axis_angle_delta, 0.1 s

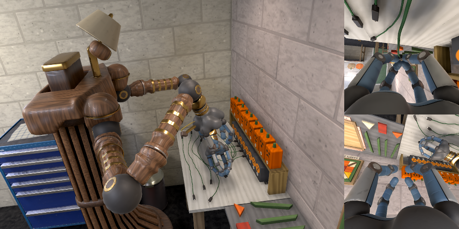R 571 -353 411, 42 11 -90, 44 84 31, 35, tips 0 -28 179, 27 0 178, 0 27 178, -27 0 178. L 628 -193 99, 17 -75 -64, 56 60 -57, 4, tips 0 15 176, 16 -6 176, 1 -9 172, -9 2 173. Base. Camera 364 -1204 986, 2 90 -44, 99 -7 -10

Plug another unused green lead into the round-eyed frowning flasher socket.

right position: 0.0 0.0 0.0; rotation: -0.95 -0.19 -0.26 0.1; gripper: 3.6; thumb: 0.0 0.0 0.0; index: 0.0 0.0 0.0; middle: 0.0 0.0 0.0; ring: 0.0 0.0 0.0
left position: 0.6 0.8 2.2; rotation: -0.03 -0.10 0.99 6.8; gripper: 0.0; thumb: 0.0 -1.1 -0.6; index: -1.9 0.6 -1.1; middle: -0.1 1.1 -0.6; ring: 1.1 -0.2 -0.6
base: 0.0 0.0 0.0
